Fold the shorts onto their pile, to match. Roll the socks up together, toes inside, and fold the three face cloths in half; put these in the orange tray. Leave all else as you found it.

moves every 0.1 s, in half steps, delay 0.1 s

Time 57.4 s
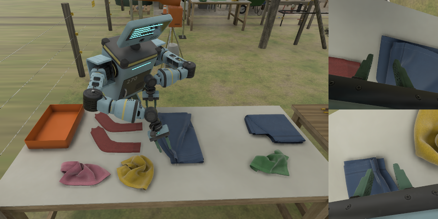C536 R503713447534589470406531483049e408648472 L479714548500600500600500506048e543658588

R475488513501498511500 L581486506501492499500
R477488514502498510500 L581488506501492499500
R475488513502498510503 L582486504500492500504
R474488514502498510500 L581486506500492500500
R474486514502498510500 L581486506500492500500
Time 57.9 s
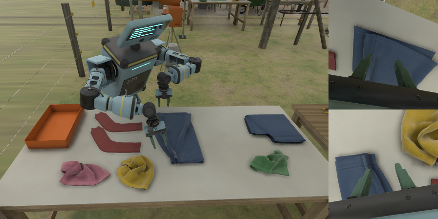C536 R495709451525593472404521481052e405645471 L503710550500600500599500515052e557655606

R475488513501498511500 L581486506500492500500
R475488513501500511503 L580486505501494499503
R475488513502500510500 L580486505501494499500
R475488513502498510500 L580486505500492500500
R474488514502498510500e490482502 L581486506500492500500
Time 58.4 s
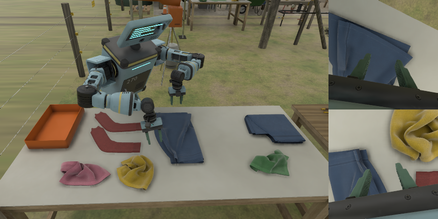C536 R488706454517595473403512481055e402642471 L523707551500600500598500521055e563653616

R474488514502498510504e490482502 L581488506500492500503
R475486513502498510500e492490500 L580488505500492500500
R474490514501498511500e492494500 L580490505500492500500
R475486513499498510500 L581484506500492497500
R478486512500498508500 L575482503500494497500
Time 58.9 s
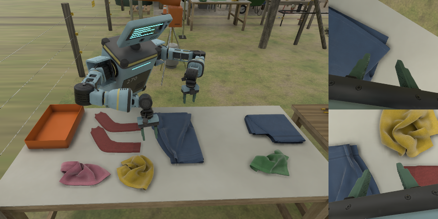C536 R481702458509596474402503478059e400639472 L546703552499600500596501528058e566651626

R485496508 L545496503500496500500
L516496501500498500503
R499500499501500501500
hold
hold
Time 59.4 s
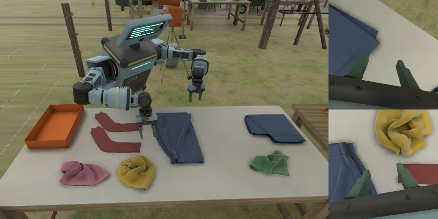C536 R479701459506597475402500478059e398638472 L554701552500600500595500530061e566649629

hold
R513508506501514499505 L486508495500488500503
R525514514503530497509 L473514489499478499507
R529516516506536497500 L468516487499474499500
R530516514507534495504 L470516489500474500504
R529516513504534496500 L470516489500474500500
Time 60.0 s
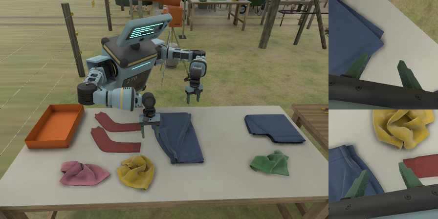C536 R483704461503597476400502496068e405639472 L549704551500600500590500543068e566650627

R528516514504534496504 L470516489500474500503
R529514516504534496500 L470516489500474500500
R529516516506534497503 L470516489499474501504
R528516514506534497500 L470516489499474501500
R529516513504534496504e534502507 L470516489500474500504
